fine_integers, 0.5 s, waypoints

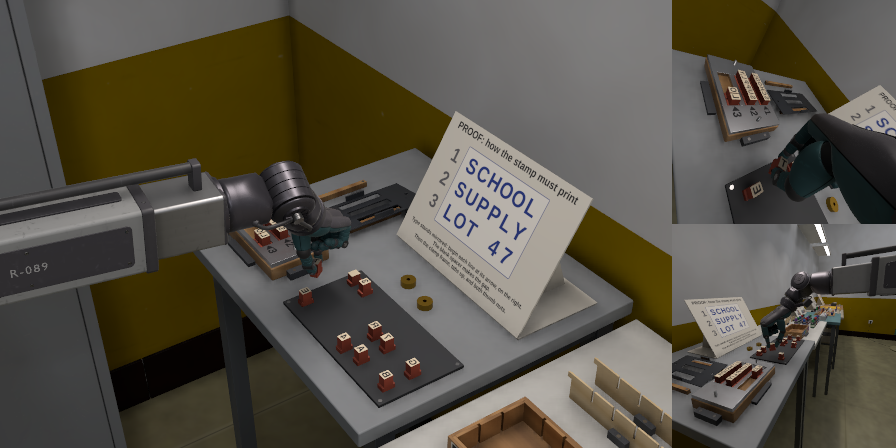R 675 109 67, -1 0 -100, 73 68 -1, 0, tips 15 36 121, 16 62 122, 7 31 72, -8 28 66, -17 31 57. Base. Camera 237 -1026 963, 32 76 -56, 91 -41 -4
67535,10868,6665,-12535,-28713,33,0,1511,3596,12136,1580,6168,12208,705,3148,7193,-798,2790,6584,-1700,3102,5723,0,0,0

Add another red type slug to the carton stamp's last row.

65961,21343,8608,-17833,-25826,-4,0,1635,4958,11632,1750,4787,11846,697,3209,7028,-798,2897,6347,-1671,3148,5663,-2,-3,-1
